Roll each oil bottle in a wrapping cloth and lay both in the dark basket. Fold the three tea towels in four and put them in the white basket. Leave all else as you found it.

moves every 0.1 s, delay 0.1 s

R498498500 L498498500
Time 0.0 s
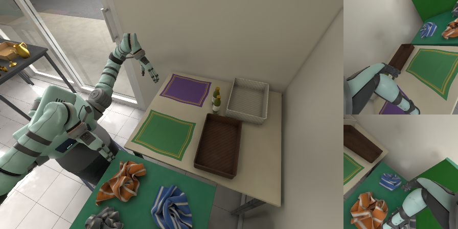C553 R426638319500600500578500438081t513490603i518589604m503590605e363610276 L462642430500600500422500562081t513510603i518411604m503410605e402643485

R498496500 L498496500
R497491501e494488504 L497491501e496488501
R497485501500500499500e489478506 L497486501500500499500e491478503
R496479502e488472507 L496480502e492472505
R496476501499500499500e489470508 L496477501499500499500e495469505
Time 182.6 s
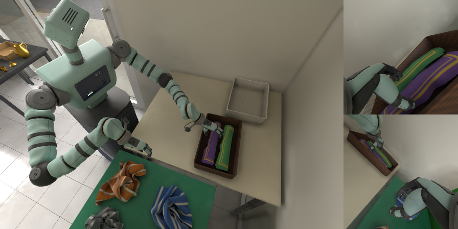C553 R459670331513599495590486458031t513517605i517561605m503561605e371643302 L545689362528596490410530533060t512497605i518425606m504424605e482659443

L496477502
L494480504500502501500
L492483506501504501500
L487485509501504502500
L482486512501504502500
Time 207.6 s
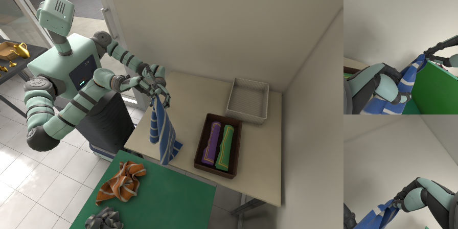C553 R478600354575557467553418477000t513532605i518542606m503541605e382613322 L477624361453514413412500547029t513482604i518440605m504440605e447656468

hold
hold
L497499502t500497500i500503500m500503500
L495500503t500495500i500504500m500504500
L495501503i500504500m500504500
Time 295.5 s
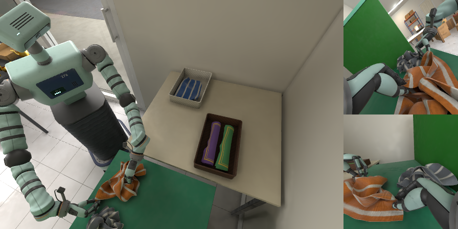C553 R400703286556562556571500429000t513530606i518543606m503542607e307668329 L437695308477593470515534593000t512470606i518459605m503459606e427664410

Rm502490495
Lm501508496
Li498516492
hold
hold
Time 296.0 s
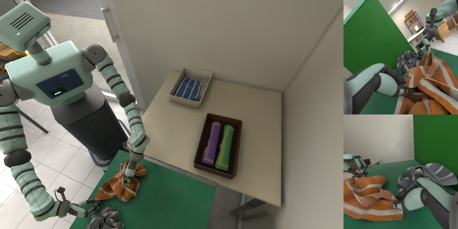C553 R400703286556562556571500429000t513531606i516543606m505543607e307668329 L437695308477593470515534593000t512468605i518458605m504460606e427664410

R499486501496502501500t502525490i499484493 L502489504499497499500
R498475501493505502500t502526489i499483492m499489494 L504479506499493497500
R498470503492505503500t503528487i498482491 L504474508500492497500
R498470504492505503500t503532485i496480490m499487493 L504474508500493497500
R498469504492505502500t503535481i496478488m498485491 L505474508500493497500
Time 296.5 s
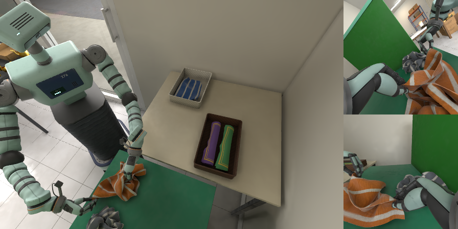C553 R400694286556569546566496425000t514531606i519542606m506543607e300666327 L439687310483593468507534594000t512468605i517458605m504460606e428667414

R498468503492505502500t504538478i496475486m499484490 L504473509499492497500
R498466503490507503500t505541475i496473484m501483489 L504472510498491497500
R498465505488508503500t506542474i496472483m501482489 L503471510497491497500
R499464506488508502500 L503469510496491497500
R499463505488509502500 L504468511495490497500
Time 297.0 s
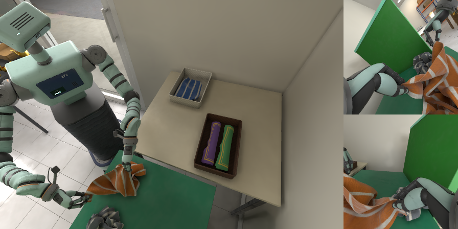C553 R399677287557579524557484419000t513531606i518542606m503543607e293661323 L442672314494593463494537593000t512468605i517458605m504460606e431668418

R498461505488509502500 L504468511495490496500
R498460505487509502500 L504467511496490497500
R498460506487509502500 L504466512496490497500
R498461506488509503500 L504466512496490497500
R499461507488509503500 L503466512496490496500
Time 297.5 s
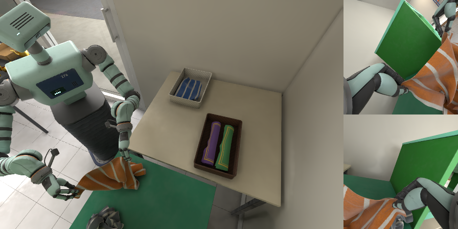C553 R398656288555583495543466416000t513531606i518542606m503543607e294657321 L445655319508589455479546587000t512468605i517458605m504460606e432669419

R499462507487508502500 L503466512496490496500
R498464507489505502500 L503466513496491497500
R498464508490502502500 L502466513495493497500
R498464509491500501500 L501466514495494497500
R498464510491500501500 L500466514495495497500
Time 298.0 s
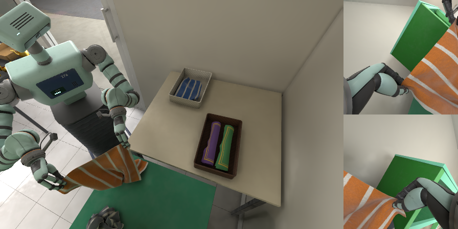C553 R397636291550582472537450421000t513531606i518542606m503543607e302651318 L447636326521584450469554578000t512468605i517458605m504460606e432666416

R498464511491500502500 L499466515495495497500
R498465512491500502500 L499466516495494497500
R498465514491500501500e510482495 L498466516495494497500
R498465515491500501500 L498466516495494497500
R498465516491500501500 L497465517495494497500
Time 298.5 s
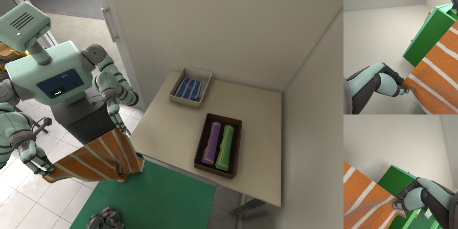C553 R396617297548577458538439431000t513531606i518542606m503543607e307643315 L447618334531577445464563569000t512468605i517458605m504460606e432662412

R498466517491500501500 L496465518494494497500
R498466517491500502500 L496465518494494497500
R498466518491500502500 L495464518495494497500
R499466519491500501500e514479500 L494464518495494497500
R498468518492500501500e512480501 L495467518495494498500
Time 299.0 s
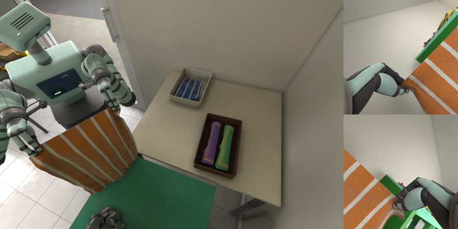C553 R395599305545570445540429442000t513531606i518542606m503543607e315633315 L445599343541570441461572558000t512468605i517458605m504460606e430655405

R498480512495500501500e508488501 L496479512
Re502496500 L498492505499499499500
R500499501
hold
hold
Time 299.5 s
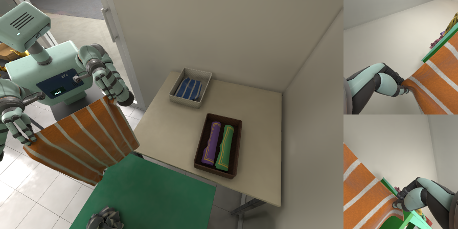C553 R395592309545567441541426446000t513531606i518542606m503543607e319627315 L445592346545567440460574553000t512468605i517458605m504460605e429650401

hold
hold
R499499502
L499499501
hold
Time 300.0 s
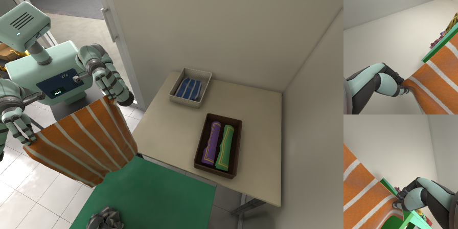C553 R395592309545567441541426447000t513531606i518542606m503543607e319628315 L445592346545567440460574553000t512468605i517458605m504460605e429650401

hold
hold
hold
L499498501
hold
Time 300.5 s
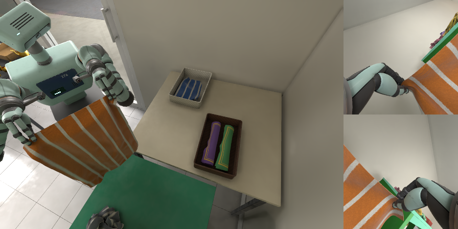C553 R395592309545567441541426447000t513531606i518542606m503543607e319628315 L444592346545567440460574553000t512468605i517458605m504460605e429650401

hold
hold
hold
hold
hold
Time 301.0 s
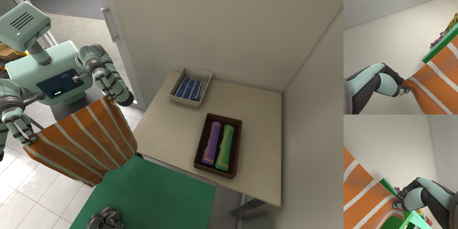C553 R395592309545567441541426447000t513531606i518542606m503543607e319628315 L444592346545567440460574553000t512468605i517458605m504460605e429650401

hold
hold
hold
hold
hold
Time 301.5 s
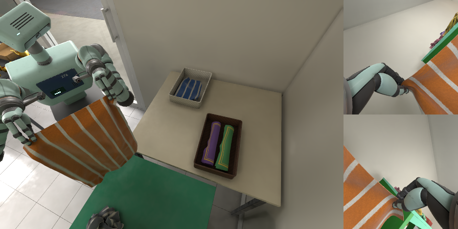C553 R395592309545567441541426447000t513531606i518542606m503543607e319628315 L444592346545567440460574553000t512468605i517458605m504460605e429650401

hold
hold
B499500507
B497501519
B495502533
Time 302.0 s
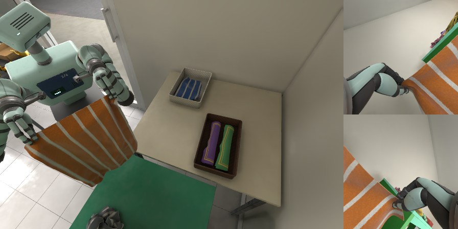C553 R397593310546567442542426447000t513531606i518542606m503543607e320628315 L446592348546567441459574553000t512468605i517458605m504460605e429650402

B493503546
B491504557
B489504565
B489504570
B489504571
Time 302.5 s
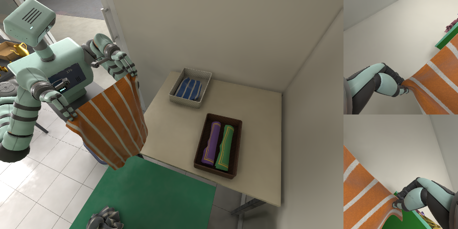C553 R421592332556567452552426457000t513531606i518542606m503542607e342628320 L461592379557567452449574543000t512468605i517458605m504460605e433650426

R499498501 B489504570
B489504566
B491504558
B493503547
B494502535
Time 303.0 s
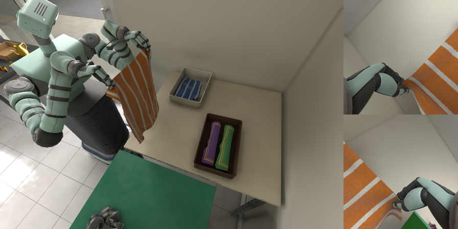C553 R442592364566567467561426471000t513531606i518542606m503542607e370627333 L469592419567567467440575529000t512468605i517458605m504461605e432650459

B496501521
R498499498500500499500
hold
R499499499
hold
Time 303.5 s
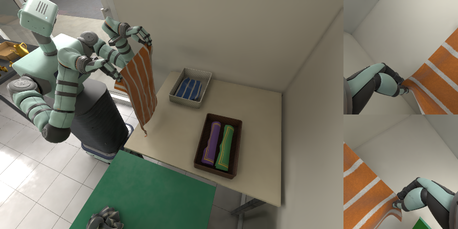C553 R446592370568567471562426474000t513531606i518542606m503542607e377628338 L470592427568567470439574526000t512468605i517458605m504461605e429650468

hold
hold
hold
hold
hold
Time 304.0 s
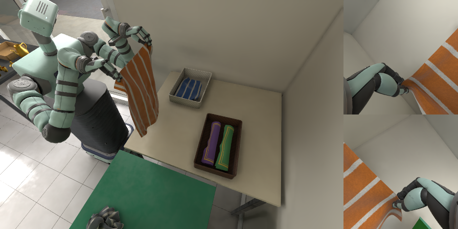C553 R446592371569567471561426474000t513531606i518542606m503542607e377628338 L470592428568567470439575526000t512468605i517458605m504461605e429650468

hold
hold
hold
hold
hold
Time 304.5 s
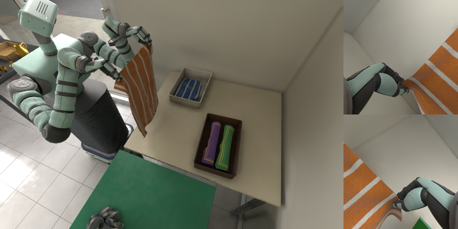C553 R446592371568567471561426474000t513531606i518542606m503542607e377628338 L470592427568567470439574526000t512468605i517458605m504461605e429650468

hold
hold
hold
hold
hold
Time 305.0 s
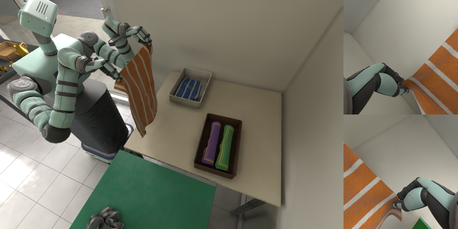C553 R446592370568567471561426474000t513531606i518542606m503542607e377628338 L470592427568567470439574526000t512468605i517458605m504461605e429650468

hold
hold
hold
hold
hold
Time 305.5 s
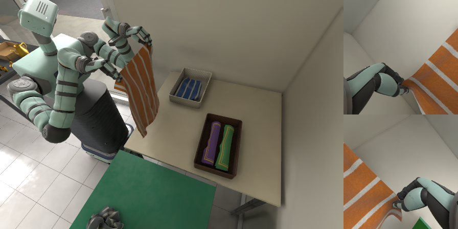C553 R446592370568567471561426474000t513531606i518542606m503542607e377628338 L470592427568567470439574526000t512468605i517458605m504461605e429650468

hold
hold
hold
hold
hold
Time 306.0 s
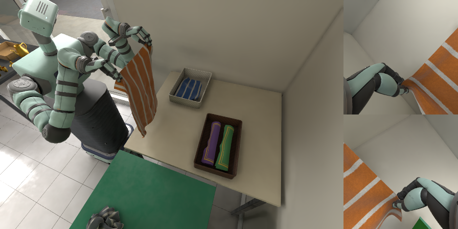C553 R446592370568567471561426474000t513531606i518542606m503542607e377628338 L470592427568567470439574526000t512468605i517458605m504461605e429650468

hold
hold
hold
hold
hold
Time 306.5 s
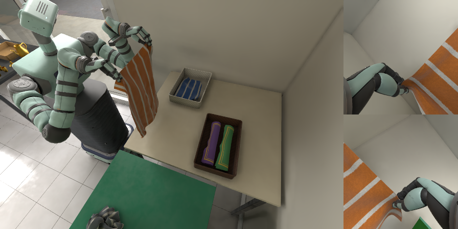C553 R446592370568567471561426474000t513531606i518542606m503542607e377628338 L470592427568567470439574526000t512468605i517458605m504461605e429650468

hold
hold
hold
Rm502484489
hold
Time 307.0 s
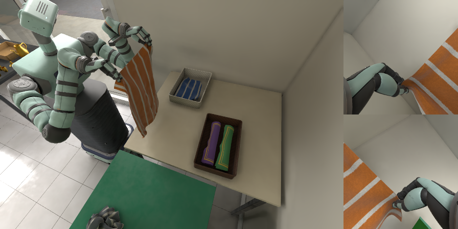C553 R446592370568567471561426474000t513531606i518542606m503542607e377628338 L470592427568567470439574526000t512468605i517458605m504461605e429650468

hold
Ri496472483
hold
R499499501 L499499501
R500506501500500501500 L500506501500500501500
R501514500 L502514501501500502500
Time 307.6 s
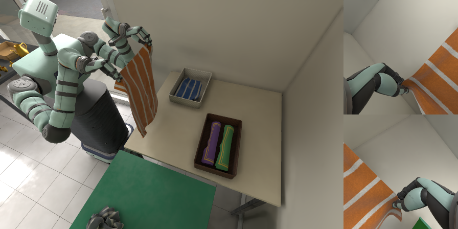C553 R446593370568567471562426474000t513531606i518543606m503541607e377628338 L470593428568567470438574526000t512468605i517458605m504461605e429650468

R504517499501500502500 L504517500
R506515499501500502500 L505516499501499502500
R508513498501500502500 L507513498501499502500
R510510496501499502500 L510510497501500502500
R513508495501500502500 L513508495501500502500
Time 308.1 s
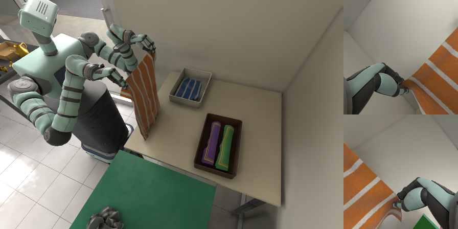C553 R450602369566570472564428473000t513531606i518543606m503541607e375632337 L474602427566570472436572527000t512468605i517458605m504461605e428656471

R515508494501500502500 L516508493501500502500
R517508493501500502500 L518508493501500502500i498517492
R518508492501500502500 L518508493500500502500
R517509493501500502500e500497499 L517509493500501502500
R517511494500500502500 L517511494501500502500
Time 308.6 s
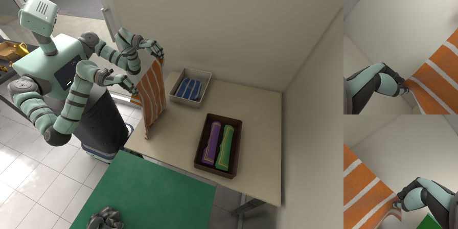C553 R459607365563573473567432471000t513531606i518543606m503541607e375633337 L483607422563573473433568528000t513468605i519458605m504461605e429655474

R517512493500500502500 L517513494501500502500e504499509
R517513493501499502500 L517514493e503499509
R517514493501499502500 L518514493500500502500e502499507
R517515493501500502500m502484490 L517514493501500502500
R517515493 L516515493501500502500
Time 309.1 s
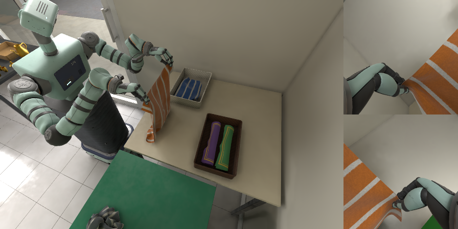C553 R469616361559576475570435471000t513531606i518543606m503541607e375633337 L494616418560576475430565529000t513468605i519458605m504461605e431655478

R516515493501500501500 L516515493500500502500
R516515493501500502500 L516515494500500502500
R516515494 L516514494
R515514494500500501500 L516514494501501501500
R515515494501500502500 L515515494501500501500
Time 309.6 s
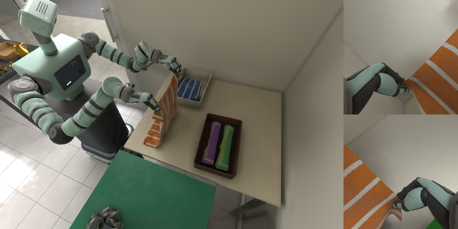C553 R479625357557578476572438470000t513531606i518542606m503541607e377634340 L503625414557578476428562530000t513468605i519458605m504461605e431654479

R515515494 L515515494500500501500
R514515494500500501500 L515515493500500502500
R514515494500500501500 L514515494501500502500
R514515494501500501500 L514515494
R514515494501500501500 L514515494500500501500
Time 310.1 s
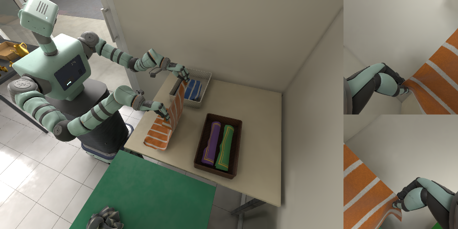C553 R488635353555580476574440469000t513531606i518542606m503541607e380635343 L512635410554581477426559531000t513468605i519458605m504461605e432652478

R514515494501500502500 L514515495500500501500
R514515494 L514516495501500501500
R514515495500500501500 L514516494501500502500
R513516495500500501500 L513516494
R512516494501500502500 L513515495500500501500
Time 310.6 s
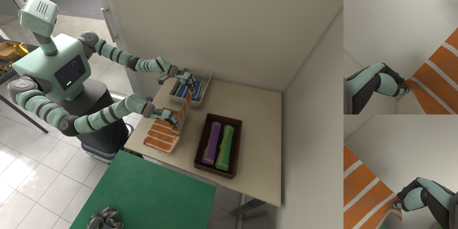C553 R497644349552582477576443468000t513531606i518542606m503541607e384635349 L521645407552583478424556532000t513468605i519458605m504461605e433649475

R513516495 L513516495500500501500
R512516495501500501500 L512515495501500501500
R507510497 L507510497
hold
hold
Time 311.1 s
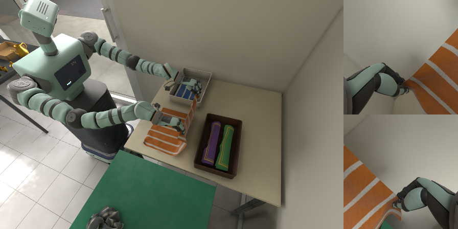C553 R504653346550584479577446467000t513531606i518542606m503541607e388633357 L528653404551584479423555533000t513468605i519458605m504461605e433643470

hold
hold
hold
hold
hold
hold
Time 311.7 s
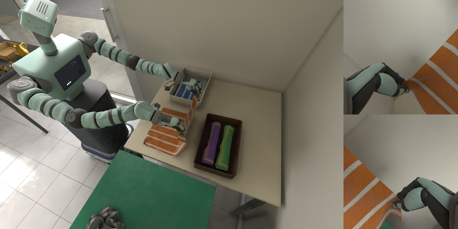C553 R503653346550584479577445467000t514531606i518542606m503541607e388633357 L527653404551584479423555532000t513468605i519458605m504461605e433643470

hold
hold
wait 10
R490501504500500502500 L490501504500500502500
R482504507501500503500e492508486 L483504508501500504500
R479506508501500503500e490509484 L480506510502500504500
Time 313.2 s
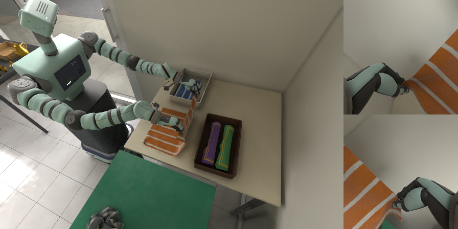C553 R501654348549585479578447467000t514531606i518542606m503541607e388634356 L525654405549585479422553533000t513468605i519458605m504461605e433645471

R478508509501499504500 L479507509502500503500
R479509509502499504500 L479509509501500503500e495516511
R479509509502500504500 L479510509501500504500
R478511509 L479511510501500503500
R478513509501500502500 L478512510501500502500
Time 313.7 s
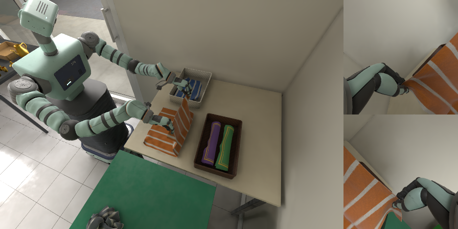C553 R490659352543588481581453466000t514531606i518542606m503541607e381640347 L514659410543588482419547534000t513468605i519458605m504461605e430656478

R477514509501500503500 L477514509501500502500
R477516510501500503500 L476516510501500503500
R477518510501500502500 L476518510501500503500
R477518510501500502500 L477518510501500502500
R478519509501500503500 L478519509501500502500
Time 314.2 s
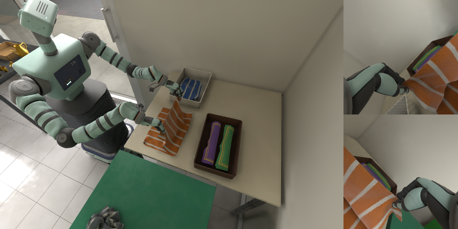C553 R478669358540590483583456465000t514531606i518542606m503541607e373649343 L501669416540590483417543535000t513468605i519458605m504461605e423668484

R479520509501500503500 L478520509501500503500
R479522509501500503500e489512497 L479521509501500503500
R480523508501500503500 L480523509501500503500
R481524508501500503500 L480524509502500503500e487513512
R483524508502500503500 L481525508502500503500
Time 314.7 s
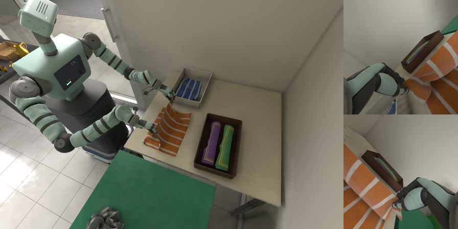C553 R466681362536592485585461464000t514531606i518542606m503541607e366658341 L490682421535592485415539535000t513468605i519458605m504461605e414678490

R484523507502500503500 L483524507501500503500
R486522506501500503500 L485521506501500503500
R488519505501500504500 L487519506501500504500
R490516505502500504500 L489516505502500504500
R491514504502500504500e498502500 L491514504502501504500
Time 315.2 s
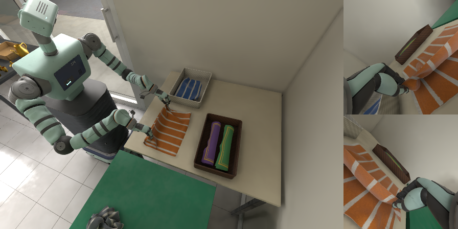C553 R459694366530595487587468463000t514531606i518542606m503541607e361665342 L482694424530595487413532536000t513468605i519458605m504461605e407684495

R492512503501500504500 L492513503502501504500
R493510502501500505500 L494511502502500504500
R495508502502500504500 L495509502501500504500
R497504501 L497505502501500503500
hold
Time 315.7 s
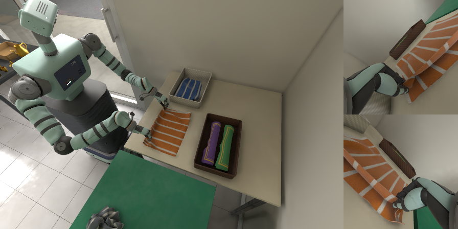C553 R455701367523597490589475462000t514531606i518542606m503541607e359666343 L478701426523597490411525538000t513467605i519458605m504461605e404686495

R499499501500500501500
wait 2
R499498500
hold
L500498500
R500499499
L500498500
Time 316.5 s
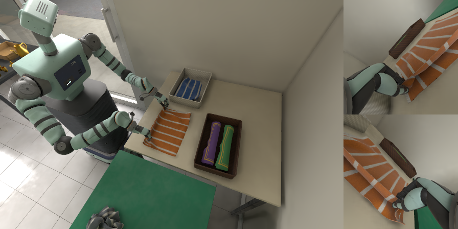C553 R455701367522597490589476462000t514531606i518542606m503541607e360666343 L479701426522597491411524538000t513467605i519458605m504461605e404686495

hold
hold
R498498501498500495500 L498498500502498494500
R497497501497500491500 L497498500504496488500
R497498501496500490500 L496498501505495486500
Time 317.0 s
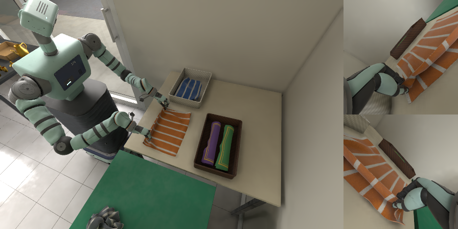C553 R455701367526596489588471463000t514531606i518542606m503541606e359667343 L479701426528596493412529537000t513468605i519458605m504461605e404686495

R497498502496500490500 L497498500506495486500
R497498502496500490500 L497499500506495486500
R498498501496500490500 L497499500506495486500
R498499501495500490500 L497498500506496486500e498501500
R497499501496500490500 L497498500505496487500
